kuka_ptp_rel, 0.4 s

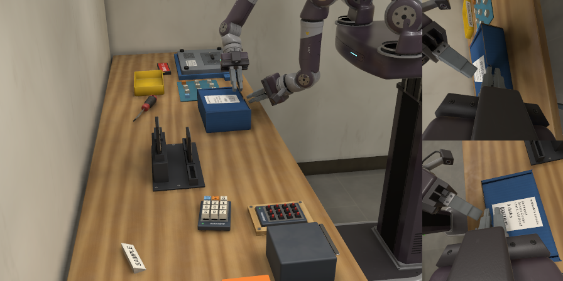R joints 6 45 39 66 -124 -54 37, 494 -88 933, -2 67 -74, 100 3 0, 10. L joints -32 33 74 72 -4 -61 -90, 445 -71 897, 71 -52 -48, -39 28 -88, 6. Torso joints 798. Base. Camera 723 1480 1496, -8 -90 -44, -100 10 -2

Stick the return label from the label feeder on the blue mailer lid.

R: PTP_REL {A1 9.30, A2 -7.88, A3 0.40, A4 5.24, A5 1.40, A6 -2.95, A7 1.32}
R: GRIP(60.9)
L: PTP_REL {A1 10.58, A2 -16.08, A3 -0.36, A4 14.59, A5 -10.91, A6 5.33, A7 0.46}
L: GRIP(43.3)
